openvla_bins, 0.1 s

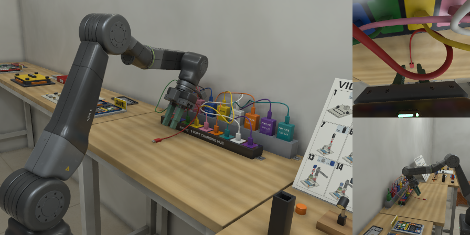R -23 22 1053, -40 92 -4, 65 25 -71, 30. Base. Camera 385, 4 -95 -29

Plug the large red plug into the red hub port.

127 130 128 128 128 128 70 128 128 128
